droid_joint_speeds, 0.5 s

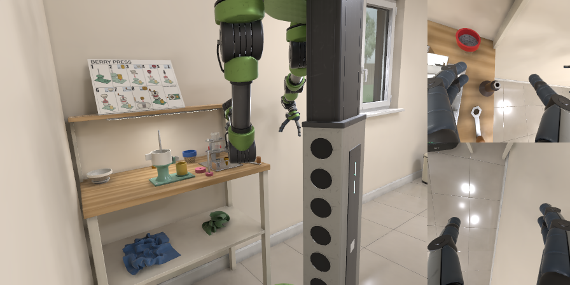R joints 57 67 15 159 105 122, 425 -768 975, 16 14 -98, 99 -7 15, 126, tips 0 -75 146, 12 74 147, -12 74 147. L joints -46 14 108 35 -54 105, 499 -264 1086, 60 -48 -64, -32 -88 35, 102, tips 0 60 145, 12 -59 146, -12 -59 147. Torso joints 669. Base. Camera -379 836 1255, 69 -70 -18, -72 -69 -7

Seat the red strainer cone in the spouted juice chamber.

[0.00, -0.01, 0.01, 0.00, 0.01, 0.00, 0.00, 0.000, 0.000, 0.000, 0.000, 0.000, 0.000, 0.000, 0.000, 0.000, -0.02, 0.40, -0.87, -0.14, 0.35, -0.07, 0.19, 0.000, 0.000, 0.000, 0.000, 0.000, 0.000, 0.000, 0.000, 0.000, 0.000, 0.000, 0.000, 0.000]
